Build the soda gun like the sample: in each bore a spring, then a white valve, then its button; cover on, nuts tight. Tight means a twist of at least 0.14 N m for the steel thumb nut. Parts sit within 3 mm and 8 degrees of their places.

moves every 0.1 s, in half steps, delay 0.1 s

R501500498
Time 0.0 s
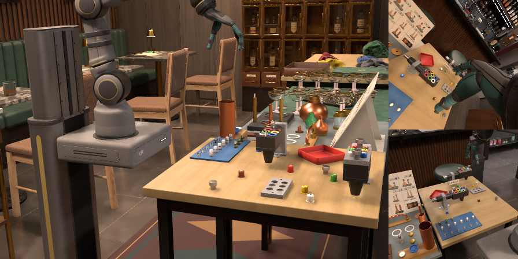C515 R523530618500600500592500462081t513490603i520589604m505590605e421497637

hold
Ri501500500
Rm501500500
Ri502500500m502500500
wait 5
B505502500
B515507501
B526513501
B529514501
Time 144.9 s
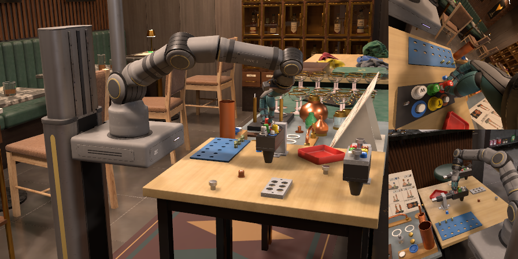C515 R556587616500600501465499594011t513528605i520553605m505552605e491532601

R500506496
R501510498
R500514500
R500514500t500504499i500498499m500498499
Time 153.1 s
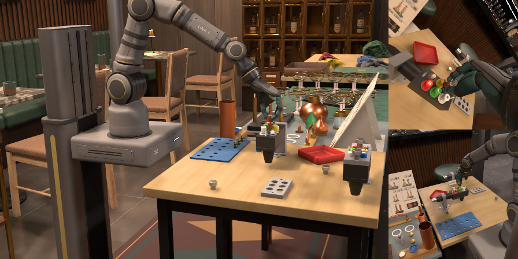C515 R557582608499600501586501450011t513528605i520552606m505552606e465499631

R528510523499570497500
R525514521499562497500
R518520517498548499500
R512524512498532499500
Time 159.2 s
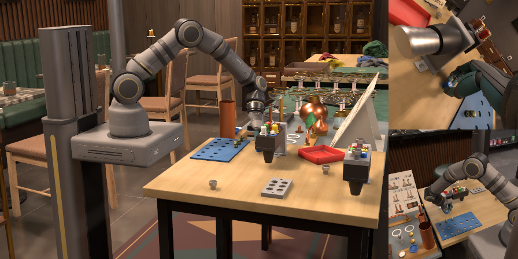C515 R552617643500600500488500401013t513526605i520552605m505550606e495521649

R500500500i500495500
Rt500504499i499500500m500497499
Rt500507499m500496499
hold
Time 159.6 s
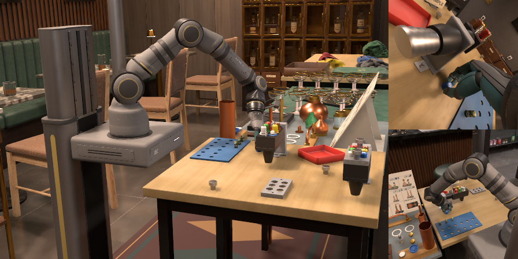C515 R552617643500600500488500401013t513525604i520550606m505550605e495521649

Rt501505499i500499499
Ri500498499
hold
Rt500504499
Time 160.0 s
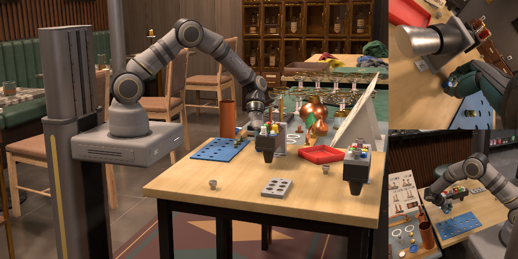C515 R552617643500600500488500401011t513526604i520551605m505550605e495521649

hold
R499490497
R499472497
R500444496
R501412491500498500500
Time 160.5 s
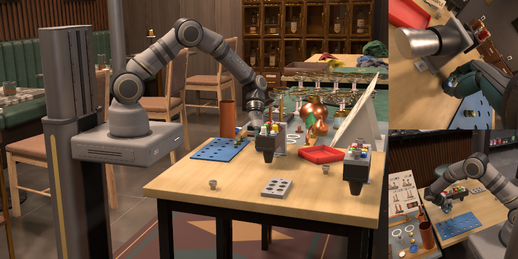C515 R552615643500600500488500401011t513526604i520551605m505550605e493519649

R502388476500492500500
R504374454500482500500
R507376425500472500500
R509390398500460500500
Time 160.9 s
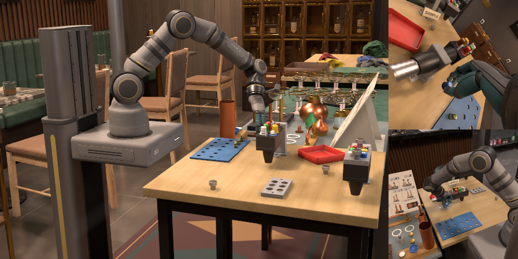C515 R553597639500600500494500400011t513526604i520551605m505550605e485510645

R512414377500450500500
R512440361500444500500
R514466358500442500500
R514490362500444500500
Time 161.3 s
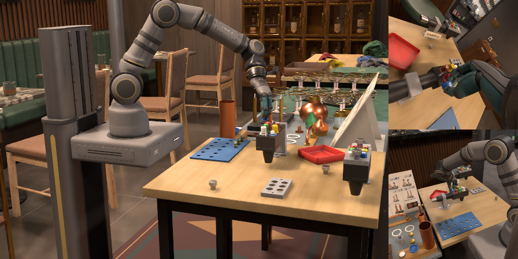C515 R555583619500600501521501402011t513526604i520551605m505550605e474503637

R510512388500454500500
R506528422498468499500
R502530457498482499500
R501522482
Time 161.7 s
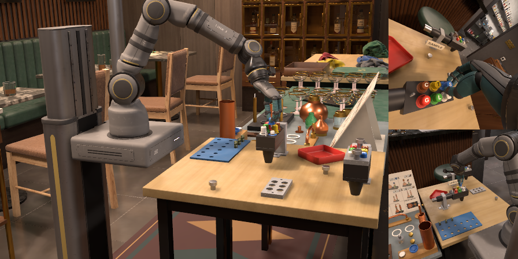C515 R557585602500600500545500411011t513526604i520551605m505550605e473503632

hold
R501502498
hold
hold
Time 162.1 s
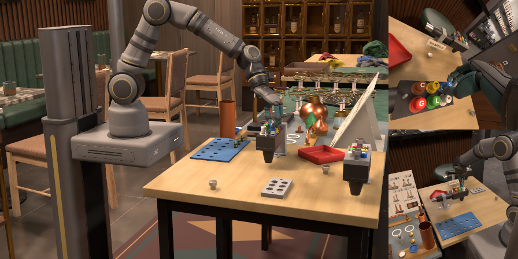C515 R557587600500600500547500412011t513526604i520551605m505550605e474503632

hold
R501500498t499504499
R499502497
R499506497
R499510497
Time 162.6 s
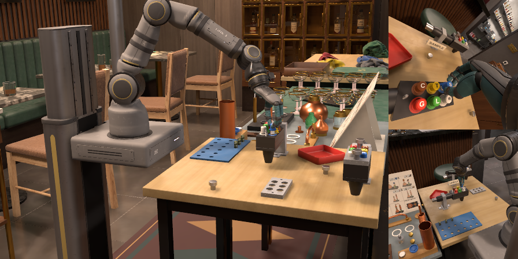C515 R557587600500600500547500412011t513526604i520551605m505550606e474503632

R500512500
R500512500t500503499i500499500
Rt500501500m500499500
Rt500499500i500501500m500501500
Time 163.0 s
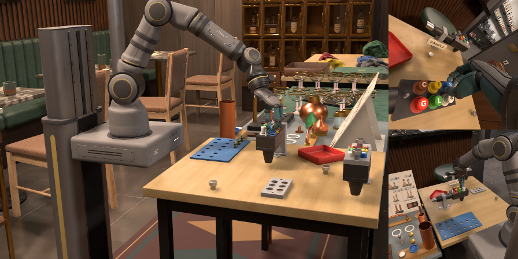C515 R557589600500600500547500412012t512526604i520551605m505550606e475503632

Rt500499500i500502500m500502500
Rt500498500i500503500m500502500
Rt500498500i500503500m500503500
Rt500498500m500504500
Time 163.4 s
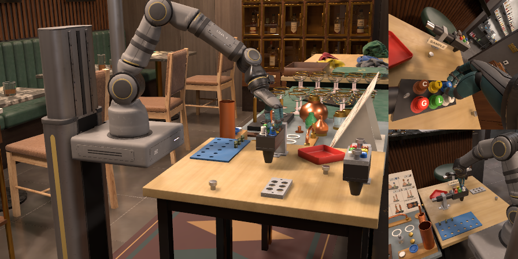C515 R557589600500600500547500412016t512524605i520554605m505552606e475503632

hold
Ri500501500
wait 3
R499484497
R499470490502498501500
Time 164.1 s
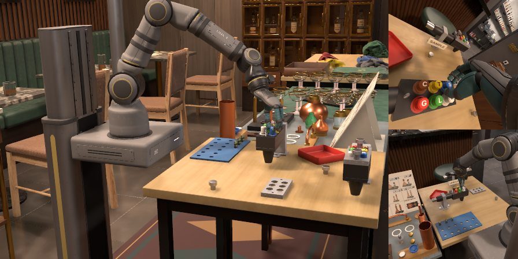C515 R557589600500600500547500412020t512523604i520555605m505555606e474503632

R497468461500484500500
R494480427500468500500t500498500i500503500m500503499
R490500390500452500500t500492500i500508500m500508499
R488516370503442499500t500487500i500513500m500513500
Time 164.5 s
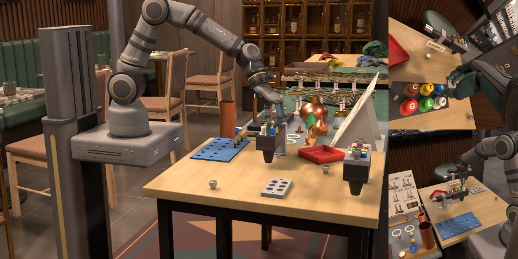C515 R556585594500600500556500417022t512522604i520557605m505557605e471502629

R489532361503440499500t501483500i500517500m500517500
R489546361501440498500t501483500i500517500m500517500
R488566370498444499500e488550366
R487582384499448497500t500493500
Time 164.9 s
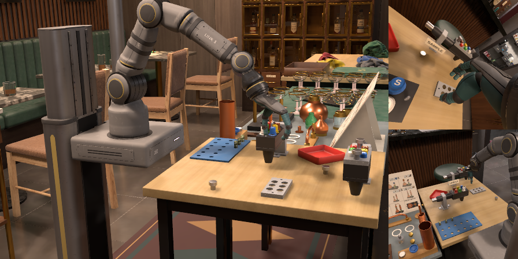C515 R555590572499600501580501440059t513504605i520576606m506576605e471507612

R489594408499460497500
R493598433499470497500
R497588461
R498570480498490499500
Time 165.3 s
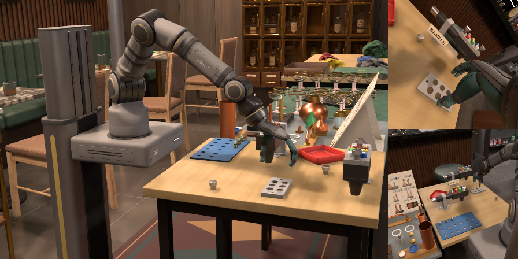C515 R554606557500600501591500459067t513499605i520579605m506579605e470518594

R498542492
R498520499
R500506500500500500500
hold
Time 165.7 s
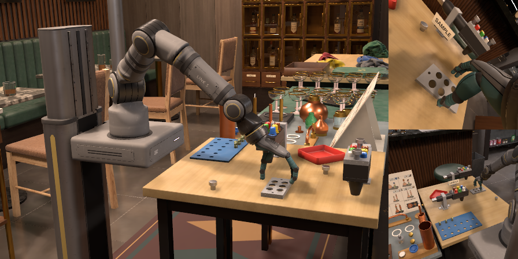C515 R553613555500600500592500462067t513499605i520579605m506579605e470521592

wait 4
R499500502
hold
hold
R500498500
hold
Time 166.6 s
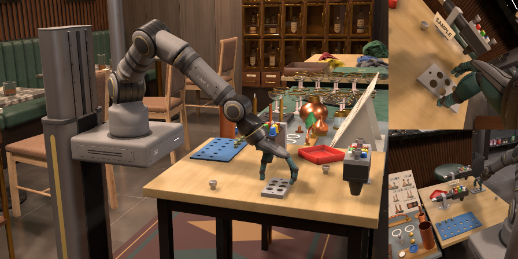C515 R553613556500600500592500462067t513499605i520579605m506579605e471521592

hold
R500508500
R500518500500502500500
R500526500
R500526500
R500520500
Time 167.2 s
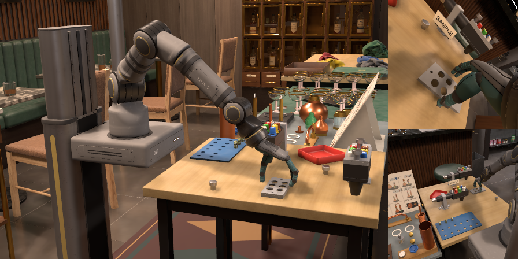C515 R553616556500600500592500461067t513499605i520579605m506579605e472523591

R500514500
hold
hold
hold
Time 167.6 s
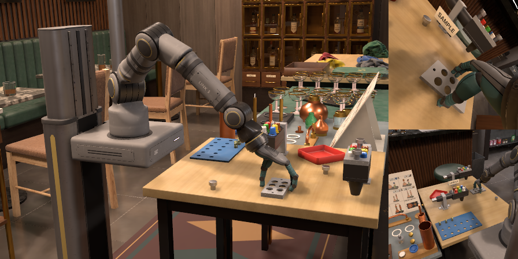C515 R553618556500600500592500461067t513499605i520579605m506579605e473523591

R500500500t500502500i500497500m500497500
Rt500504500i500495500m500495500
Ri500495500m500495500
Rt500504500i500495500m500495500
Rt500503500i500495500m500495500
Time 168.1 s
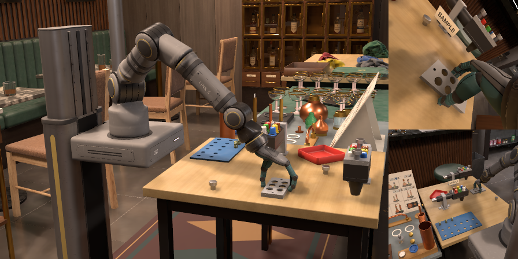C515 R553618556500600500592500461059t513503605i520574605m505575605e473523591

Rt500504500i500495500m500495500
Rt500499500i500499500m500498500
Rt500503500i500499500
Rt500509500i500497500m500498500
hold
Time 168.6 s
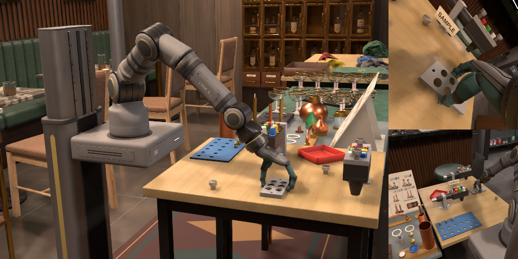C515 R553618556500600500592500461055t513504605i520571605m505572605e473523591

Rt500509500i500496500m500496500
Ri499495500m500495499
hold
hold
R500482500
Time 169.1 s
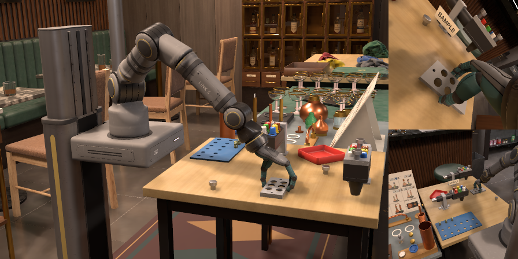C515 R553618556500600500592500461054t513504605i520571605m506571605e473523591

R500460500
R501428505
R502404513
R502386529
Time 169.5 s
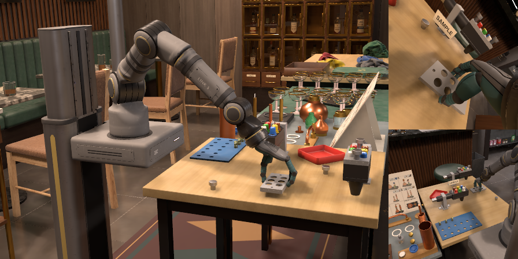C515 R553611556500600500592500461054t513504605i520571605m506571605e470519593

R504376549
R505382575
R506394596
R509418619
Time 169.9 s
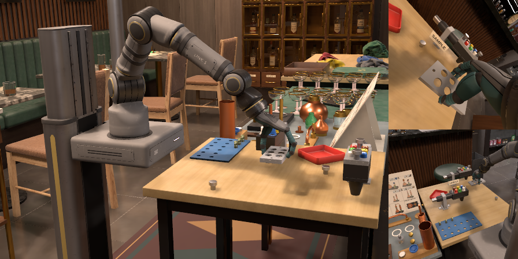C515 R554592565500600500592500461054t513504605i520571605m506571605e465508604

R508440632
R509466642
R509484642
R509498635
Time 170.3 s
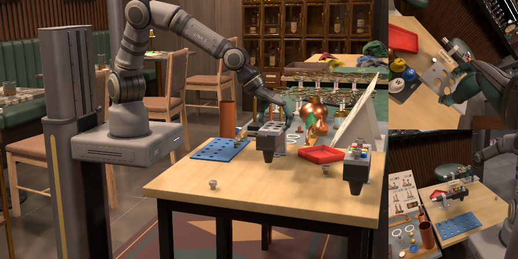C515 R555582586500600500592500461054t513504605i520571605m506571605e463501619

R509510619
R506518592
R506522561502498501500
R502516532
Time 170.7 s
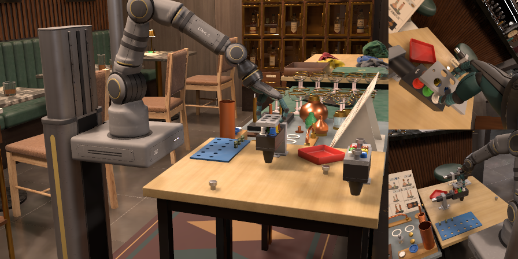C515 R556584606500600500592500461054t513504605i520571605m506571605e463500626

hold
hold
hold
hold
hold
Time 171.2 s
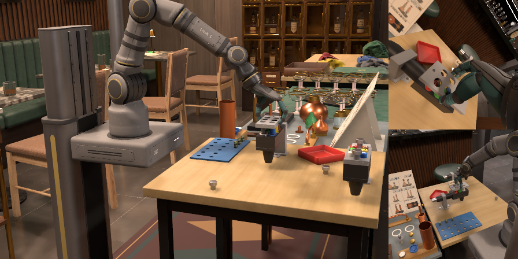C515 R556585608500600501592500462054t513504605i520571605m506571605e464500626

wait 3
R502500497
R504502498500502500500
R504508498
R503514499
R501518498
